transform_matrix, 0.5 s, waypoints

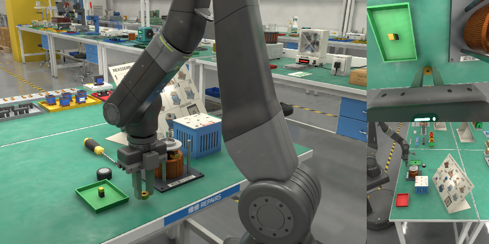R 373 -148 33, 0 0 -100, -57 -82 0, 22. Base. Camera 86 553 469, 25 -91 -32, -96 -26 1
matrix: 0.818 -0.575 0.000 0.373 -0.575 -0.818 0.002 -0.148 -0.002 -0.002 -1.000 0.033; gripper: 0.022
base: 0.000 0.000 0.000

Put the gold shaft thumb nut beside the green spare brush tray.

matrix: 0.816 -0.578 0.000 0.373 -0.578 -0.816 0.001 -0.149 -0.001 -0.001 -1.000 0.019; gripper: 0.000
